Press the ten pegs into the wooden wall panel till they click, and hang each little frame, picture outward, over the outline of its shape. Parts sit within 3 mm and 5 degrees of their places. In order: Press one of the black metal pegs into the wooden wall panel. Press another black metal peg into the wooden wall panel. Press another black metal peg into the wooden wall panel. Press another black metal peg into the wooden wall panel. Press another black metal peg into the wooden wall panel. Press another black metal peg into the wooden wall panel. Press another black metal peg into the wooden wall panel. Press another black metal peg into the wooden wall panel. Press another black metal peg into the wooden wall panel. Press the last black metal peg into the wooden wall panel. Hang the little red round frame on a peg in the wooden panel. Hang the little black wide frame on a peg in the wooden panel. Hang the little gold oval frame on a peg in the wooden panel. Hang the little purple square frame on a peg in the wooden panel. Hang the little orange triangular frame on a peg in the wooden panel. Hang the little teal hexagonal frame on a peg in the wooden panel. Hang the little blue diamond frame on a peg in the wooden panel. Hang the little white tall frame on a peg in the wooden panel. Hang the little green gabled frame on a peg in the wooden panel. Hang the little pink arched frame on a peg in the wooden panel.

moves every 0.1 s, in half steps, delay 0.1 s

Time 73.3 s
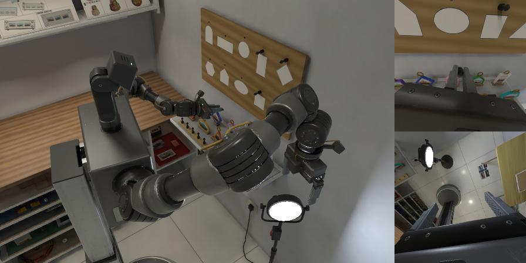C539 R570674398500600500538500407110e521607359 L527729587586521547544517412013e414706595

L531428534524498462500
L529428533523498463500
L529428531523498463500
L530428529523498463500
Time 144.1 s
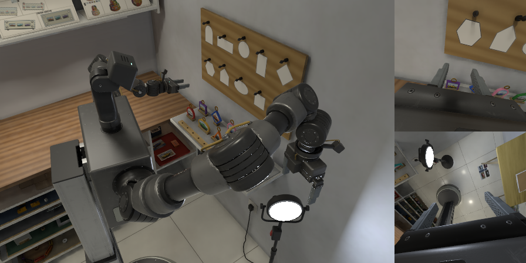C539 R570674399500600500538500407110e521607360 L476743648580526555557500418053e378679596

L488622492489502515500
L498618499492500512500
L508612507e537578496
L514596509497500503500
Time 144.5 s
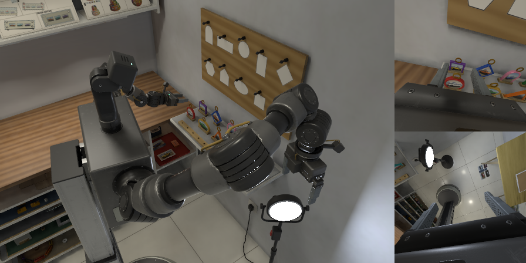C539 R570674399500600500538500407110e521607360 L476767648578534553556500417053e384693595

R500500500 L516566510
L511542506
hold
hold
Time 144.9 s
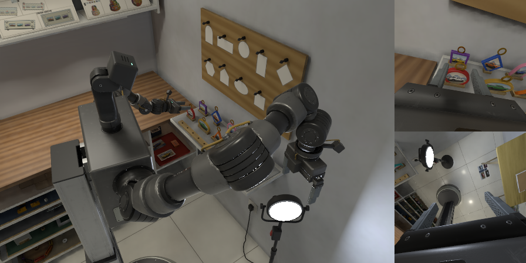C539 R570674399500600500538500407110e521607360 L478775649578535552556499417053e389702594

hold
hold
hold
hold
L500500500
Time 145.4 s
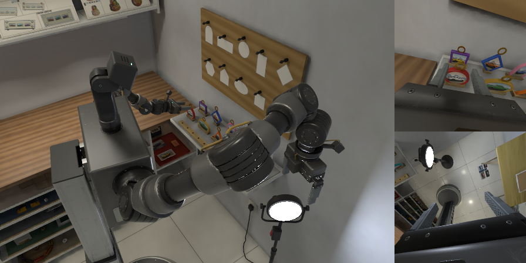C539 R570674399500600500538500407110e521607360 L478774649578535552556500417053e389702594

L509504505502500501488
L523510514
L531512519
L531514519
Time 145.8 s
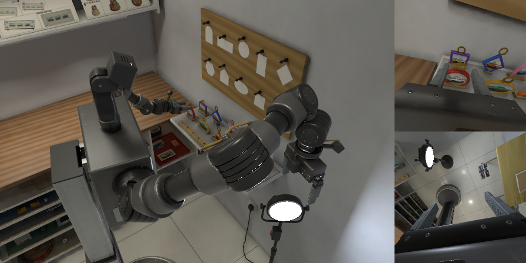C539 R570674399500600500538500407110e521607360 L481776651578534553556501417041e392705594

L523508514
hold
hold
hold
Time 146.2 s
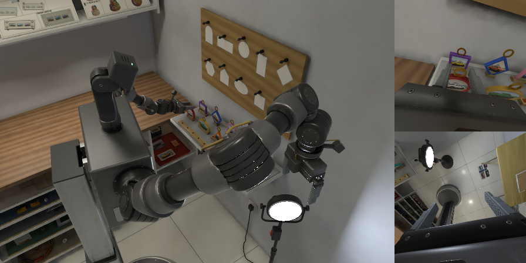C539 R570674399500600500538500407110e521607360 L485777653578534553556500417041e394707593

L500500500501500498460
hold
hold
hold
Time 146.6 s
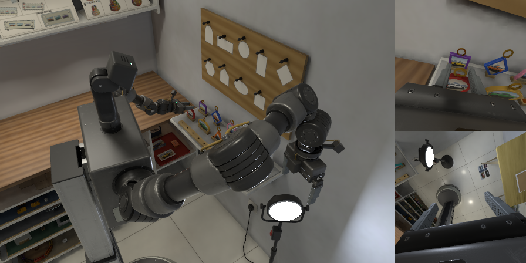C539 R570674399500600500538500407110e521607360 L485777653578534553556500417029e394708593

hold
hold
hold
hold
L500470500499500502500
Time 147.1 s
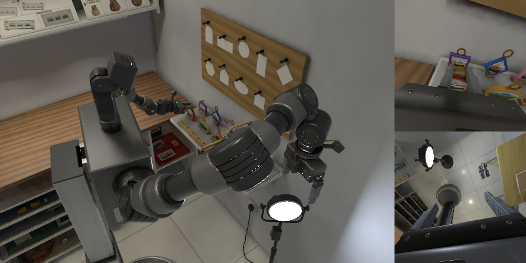C539 R570674399500600500538500407110e521607360 L485777653578534553556500417029e394708593

L498438499
L498406499
L502392494498500499500
L508380490
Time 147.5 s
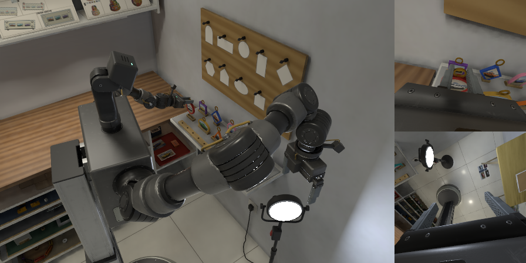C539 R570674399500600500538500407110e521607360 L485758653577535553557500417029e388695596

L517382482
L526388473
L533392465
L541396455
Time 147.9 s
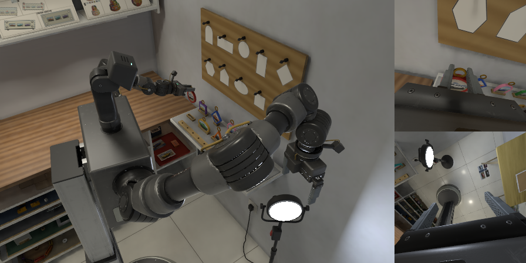C539 R570674399500600500538500407110e521607360 L489738648577535553556500417029e382681597

L545400448
L548402445
L550406445
L551408443
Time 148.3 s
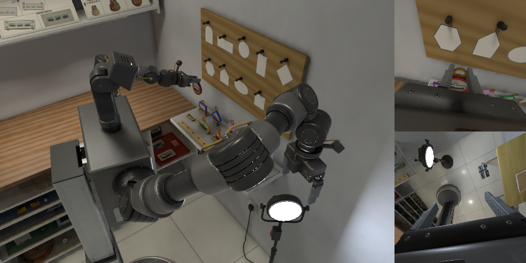C539 R570674399500600500538500407110e521607360 L499718637578535553556500417029e382678597

L551406443
L551406443
L551406443e563508513
L552408442
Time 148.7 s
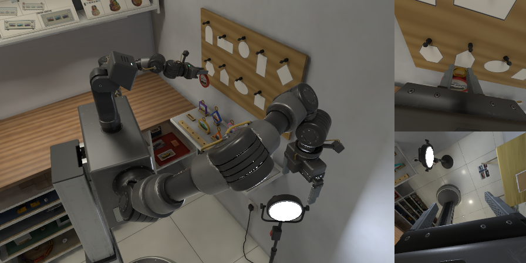C539 R570674399500600500538500407110e521607360 L509699626578535553556499417029e391680599

L551406443
L551408443
L551406443
L551406443e619456498
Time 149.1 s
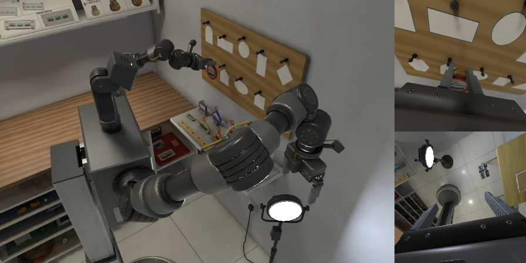C539 R570674399500600500538500407110e521607360 L520680614578534552556500417029e412678601

L551408443e606428488
L551408443e593406481
L550408445e574394475
L558414459e561398470
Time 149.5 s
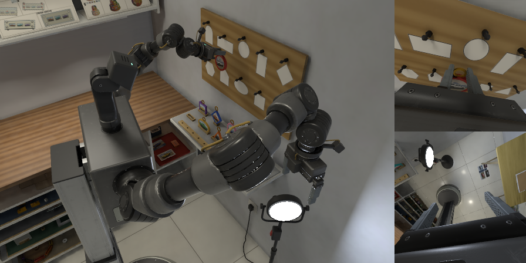C539 R570675399500600500538500407110e521607360 L530661603578535553556500417029e431661597

L565426478e549410468
L559452499e532438475
L546476514
L525492515
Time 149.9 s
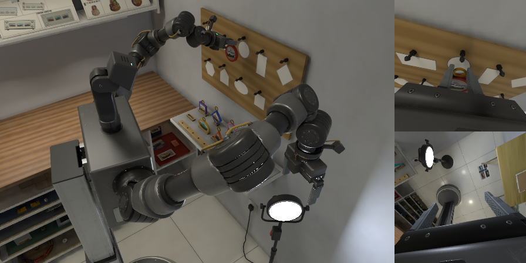C539 R570675398500600500538500407110e521607360 L542650601577535553557500418029e439647592

hold
L499500502
hold
hold
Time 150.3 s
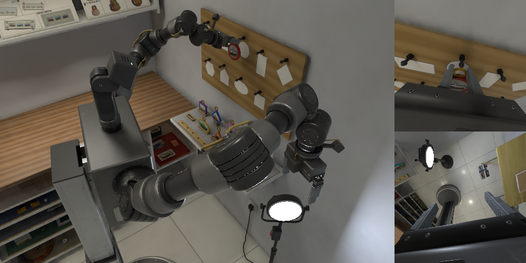C539 R570674399500600500538500407110e521607360 L543650602578535553556500417029e439648592

hold
hold
hold
hold
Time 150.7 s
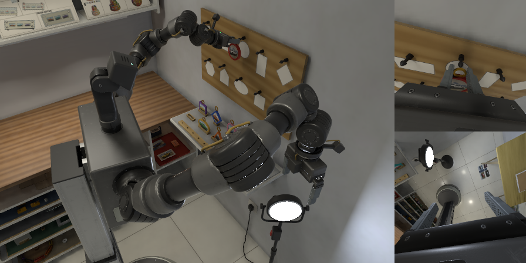C539 R570674399500600500538500407110e521607360 L543650602578535553556500417029e439648592

L512498508
L525498515
L531500519
L531502521
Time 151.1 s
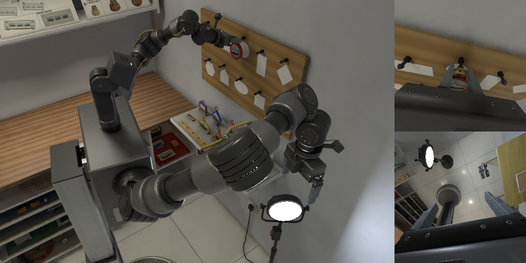C539 R570674399500600500538500407110e521607360 L548650605578535553556500417029e442648592

L524504517
L515504511
L506506506
L503508503
